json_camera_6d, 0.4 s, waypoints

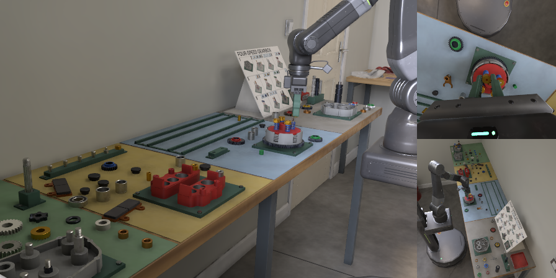R 282 -88 1487, -3 96 28, -13 28 -95, 19. Base. Camera 1283, 3 -96 -27
{"arm": {"position": [0.282, -0.088, 1.487], "rotation": [0.991, 0.064, -0.121, -0.134, 0.276, -0.952], "gripper": 0.019}, "base": [0.000, 0.000, 0.000]}

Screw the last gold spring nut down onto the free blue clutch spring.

{"arm": {"position": [0.283, -0.089, 1.489], "rotation": [0.990, 0.065, -0.126, -0.139, 0.274, -0.952], "gripper": 0.000}, "base": [0.000, 0.000, 0.000]}
